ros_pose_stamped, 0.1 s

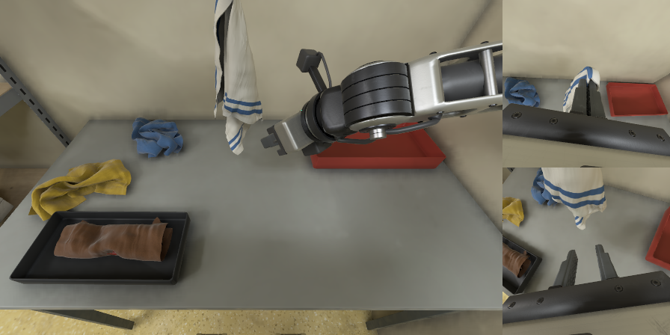R 440 -48 210, 54 41 -73, 61 -79 1, 31. L 523 46 432, 82 -15 -55, -18 -98 0, 2. Base. Head 0 49. Camera 118 0 487, 66 0 -75, 0 -100 0
right_pose: {position: {x: 0.4397, y: -0.0478, z: 0.2100}, orientation: {x: -0.880, y: -0.301, z: -0.348, w: 0.114}}
right_gripper: {position: 0.0312}
left_pose: {position: {x: 0.5225, y: 0.0457, z: 0.4317}, orientation: {x: 0.876, y: -0.082, z: 0.474, w: 0.042}}
left_gripper: {position: 0.0025}
base: {forward: 0.0000, left: 0.0000, turn_left: 0.000}
head: {pan: -0.001, tilt: 0.850}

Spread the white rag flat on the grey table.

right_pose: {position: {x: 0.4403, y: -0.0122, z: 0.2239}, orientation: {x: -0.899, y: -0.234, z: -0.358, w: 0.089}}
left_pose: {position: {x: 0.5225, y: 0.0460, z: 0.4321}, orientation: {x: 0.875, y: -0.082, z: 0.475, w: 0.042}}
left_gripper: {position: 0.0000}
head: {pan: -0.001, tilt: 0.853}
